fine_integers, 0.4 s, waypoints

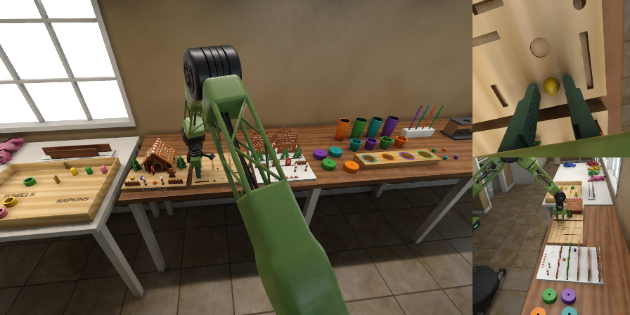R 884 287 15, -1 -1 -100, -100 0 1, 32. Base. Camera 27 186 757, 80 -9 -60, -11 -99 0
88398,28674,1521,22096,-22198,32,3167,0,0,0

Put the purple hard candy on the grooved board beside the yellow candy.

93384,16343,7378,26791,-16353,84,3166,7,-12,0
